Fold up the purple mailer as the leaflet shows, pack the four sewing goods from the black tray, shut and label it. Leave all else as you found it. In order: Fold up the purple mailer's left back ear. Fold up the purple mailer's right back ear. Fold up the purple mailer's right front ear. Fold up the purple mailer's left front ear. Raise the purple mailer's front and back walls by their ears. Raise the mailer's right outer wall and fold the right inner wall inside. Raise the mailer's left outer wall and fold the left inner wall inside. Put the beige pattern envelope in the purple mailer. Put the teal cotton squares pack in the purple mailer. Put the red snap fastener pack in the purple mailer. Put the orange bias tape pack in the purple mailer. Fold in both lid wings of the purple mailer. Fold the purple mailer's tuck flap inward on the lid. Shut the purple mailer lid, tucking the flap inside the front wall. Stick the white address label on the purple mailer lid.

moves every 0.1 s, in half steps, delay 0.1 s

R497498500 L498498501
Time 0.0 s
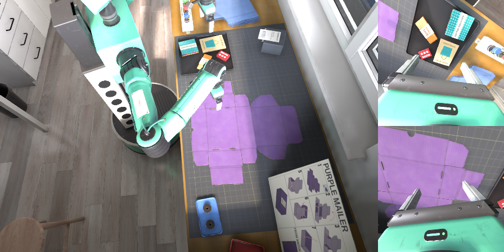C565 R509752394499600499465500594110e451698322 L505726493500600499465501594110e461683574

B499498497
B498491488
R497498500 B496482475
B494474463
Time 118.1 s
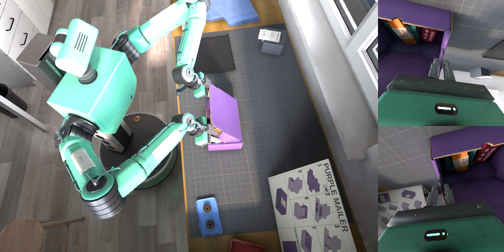C565 R513745341560580501498500600022e424670271 L512742396559581501498500600022e494686485

R482464501498498504505 L484468501
R468452501496492502500 L477462508494500502500
R460440499492484505503 L474458520488500505489
R460438499487472509500 L489474539477502512500
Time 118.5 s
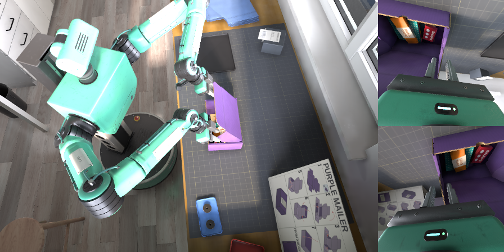C565 R510738341554584501495502600031e422668271 L510736396553585500499501600025e492684488

R462442503481460512500e476482496 L508496553467502519484
R466450503477454516500e484484499 L534518549462506527500
R468452501475452516504e490488501 L555528532460510531483
R468452497475450516500 L569532512458514532500
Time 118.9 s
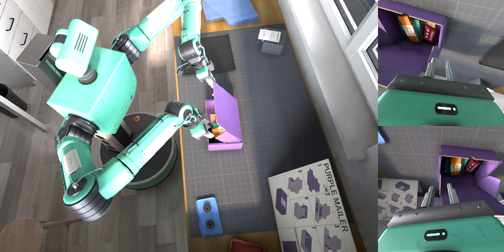C565 R503726341547588504468513594034e416663269 L511734406541589480500522597022e484694508

R468452497475450516503 L576530500460516529500
R472456506475452512500 L578528496460516529500
R481460518474452506503 L578530496460516531494e510540495
R497470538476452500500e521484534 L571532490462516529500e519536482
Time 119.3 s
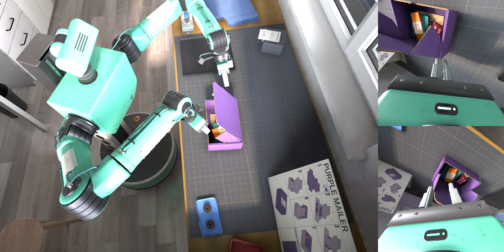C565 R497716341536593502436523573041e415661270 L527741407517585450502550586006e479707517

R511478559475452492500e532482548 L560534477466516525500
R522486574477452486500e539484553 L540540453472514520500
R527488580476452482505e539488555 L522548428477510514500
R527488578478452482500e537490555 L507550415485508507500
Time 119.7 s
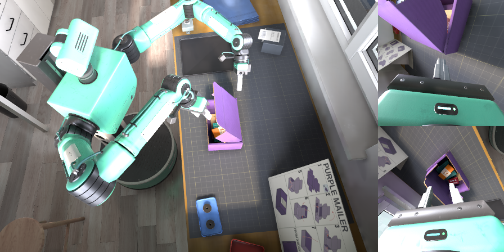C565 R499711353540592498416537540044e421658279 L541749402494571430498570571000e485715512

R524488576478454482500 L499552414488506503500
R519490563483464485500 L496544430492502503500
R512492545489476489500 L496532454
R506494524495486492500 L496514476
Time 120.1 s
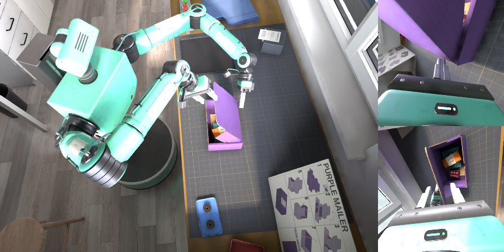C565 R504709368550587499414550508049e427656290 L542759387488564424498577564000e492722500

L497504490500500498500
hold
hold
hold
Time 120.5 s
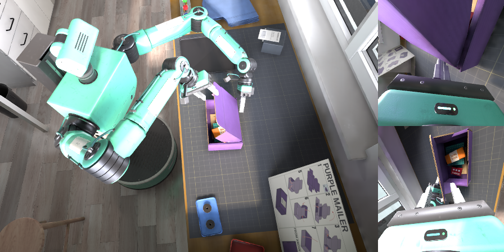C565 R506709372554584500416554499049e429656292 L543762382488563423498577564000e493724498

hold
hold
R498498500 L496496498
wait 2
R498498498
hold
R506510500500500500491
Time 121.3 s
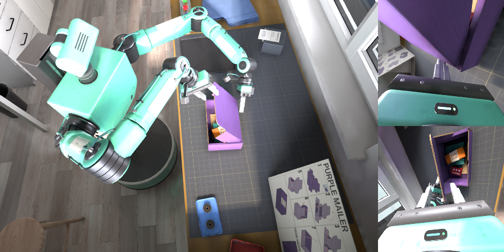C565 R506709373554584500416554499049e429656292 L542762382488563423498577564000e493724498

R529546506500498500500e527522512 L494498497500502500500
R549576510500496500476e542538519 L492498497
R553580506e544542516
R542564501501500492486
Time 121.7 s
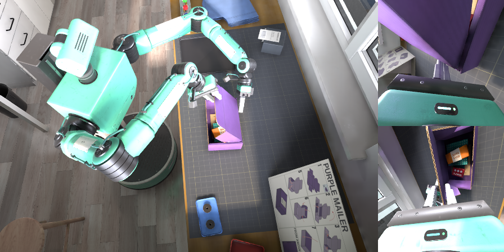C565 R513720374553585501415553498023e433660294 L542762382487563423499577564000e493724498

R522534498502502472500
R504512498500500456491
R498500498500500448500
R500496498502500446500
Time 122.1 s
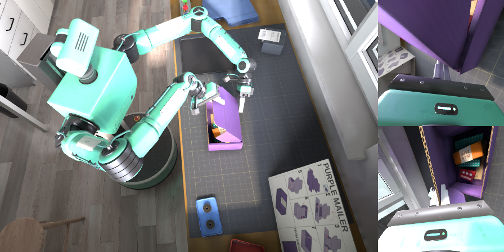C565 R518727374570571501429570498002e436662294 L542762382487563423499577564000e493724498

R502496498501500444500
R504496498501500444500
R504496500502500448500
R504494500501498460514
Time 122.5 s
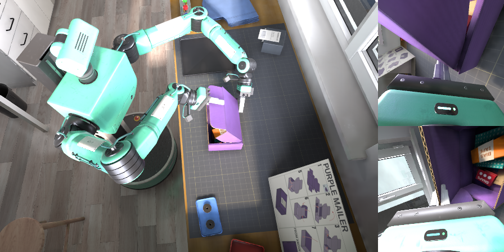C565 R518727374592539502461592499002e437665294 L542762382487563423499577564000e493724498

R502496500500500478500 L496498498
hold
R498498500500500498497
hold
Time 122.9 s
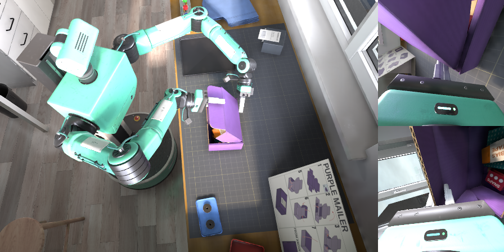C565 R519727374597526502474597500017e440669294 L542762382487563423499577564000e493724498

hold
R502496498500500504525
R510486497500502526500
R518478499498502546540e471452510
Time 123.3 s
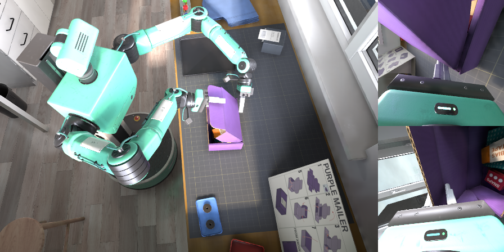C565 R519727374595530502470595499033e440669294 L542762382487563423499577564000e493724498

R526474502498500554525e474452520
R530484504501500556529
R526500502500500554500
R510524499500498548524
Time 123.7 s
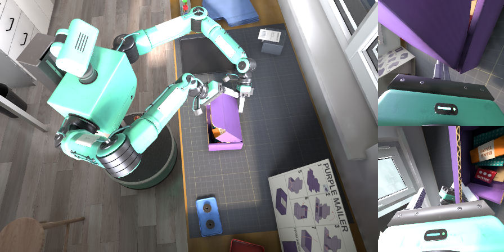C565 R526723374577564501436577499090e435660297 L541762382487563423499577564000e493724498

R476560498501498534500e520524502
R454584498499500516500e516522495
R461592495500500498500e516522497
R484586495499500484500e518526501
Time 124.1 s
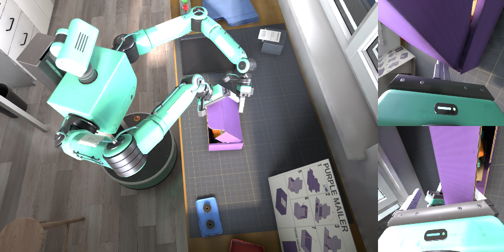C565 R521735374562578502422562498110e438663298 L542762382487563423499577564000e493724498

R510570497500502474500
R528548498501502468500
R538524499501500464500
R526498498500500472500
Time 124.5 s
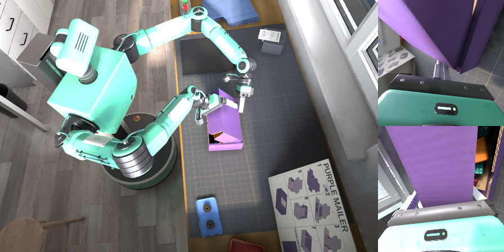C565 R524748374575566502434575499110e443669299 L542762382487563423499577564000e493724498

R484458497498500504500e480468502
R442422497499500532480e452428496
R422404500499500542500
R420404501499500542472
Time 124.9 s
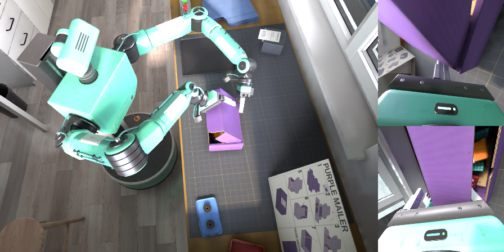C565 R520738374570571501429570498090e439664299 L542762382487563423499577564000e493724498

R422406498499498540500
R432416498501498534500
R458452499
R482484499499500506500
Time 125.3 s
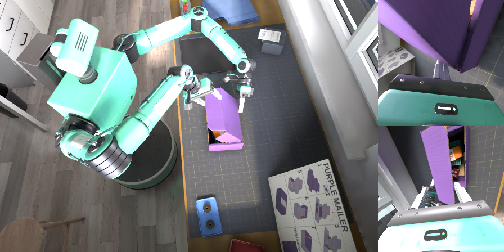C565 R507721374552586502414552498069e430655295 L541762382487563423499577564000e493724498

hold
hold
R534484497501500516500e524516518 L498498498
R566480495500498530500 L498498496498498500500
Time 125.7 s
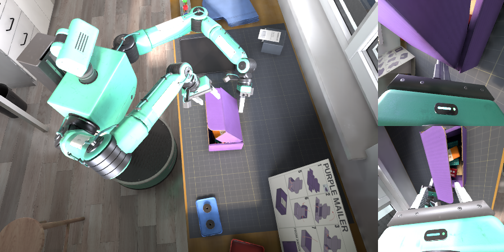C565 R505719374549587501413549498069e429655295 L542762382487563423499577564000e493724498

R552522498499498536500
R516574499499498536500e556558525
R494588497498500530500e543552514
R488580497500500520494e533544507
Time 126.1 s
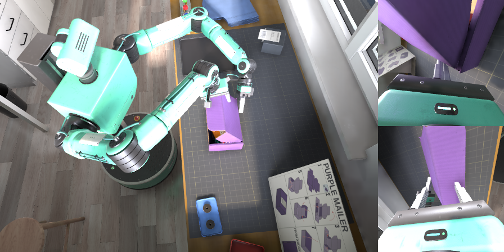C565 R514727374523597501403523496069e440664301 L542762382487562423498578563000e493724498

R490572497500500506500e520534496
R492566497499500492486e509522489
R494552497500500478500e497506484
R496540496501500466492e487492483
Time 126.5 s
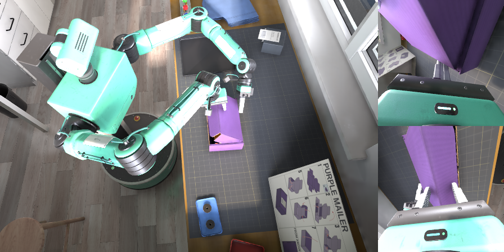C565 R512742373521598501402521497056e444670301 L542762382488562423498578563000e493724499

R500532498501500462500e485484487
R500530498501500462500
R498526498501502466500
R492526497502502470500
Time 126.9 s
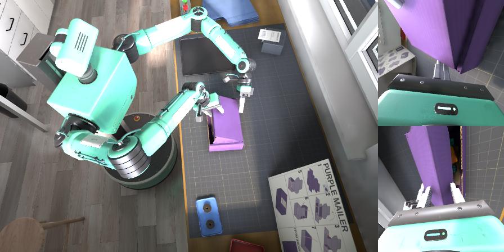C565 R512749373546589502411546497049e441667298 L542762382488562423498578563000e493724499

R486526497500500478500
R482524498501500486500
R486516499
hold
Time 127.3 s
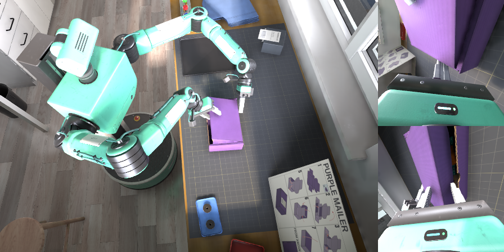C565 R509754373558581502419558497050e440665298 L542762382487562423498578563000e493724499

hold
hold
R494500499500500520500
R490500499499500538510 L498494502
R484506497498500548500 L501486512
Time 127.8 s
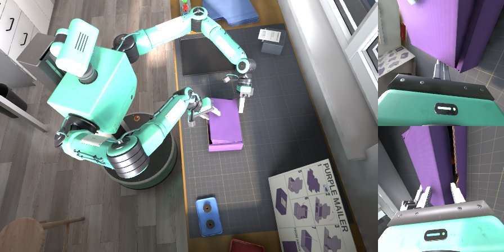C565 R509754373554584502416554497050e440666298 L542762382487562423498578563000e493724499

R480516498498500552513e527538508 L504474528
R482520499498500552500e531546513 L508456551
R484518501500500548500e536552517 L510440571502500498500
R488518501499498538500e532546517 L511442583505506492500
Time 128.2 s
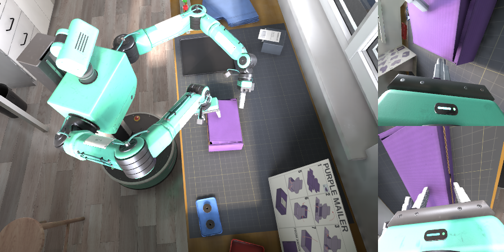C565 R506757373521598500402521497064e445672299 L543757388488562423498578563000e491722502

R492518501498498528500e526538518 L511452585511512483510
R496516500499500516500e517526513 L511474587518518474507
R498510500 L511490585523524466508
L513498585525528462500
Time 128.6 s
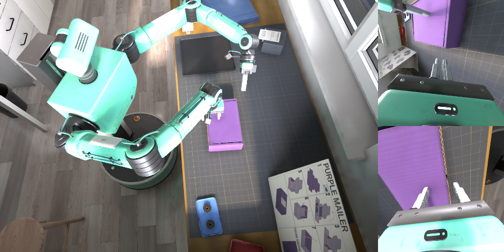C565 R505760373500600500400500496064e449679302 L545748406490569428512572568004e486717511

R498504498500500502495 L513500585525528460504
R501490492 L513502585527528460500e474482528
R509470483500500502482 L515500587527528458500
R526442470 L513496585527528458500
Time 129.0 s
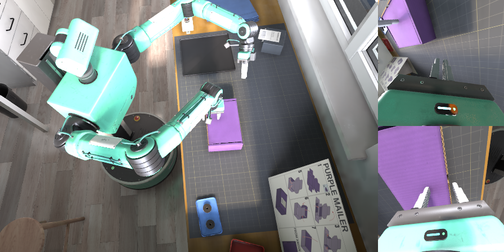C565 R505760373500600500400500496059e449679302 L549748425499583444545551574009e480714517

R543422456500500500481e494482499 L513494585527528460505
R560422447e498488504 L515496585527528460500
R571430440500500500484e505500510 L515498585525530460500
R575438438e512508519 L515498585525528460500
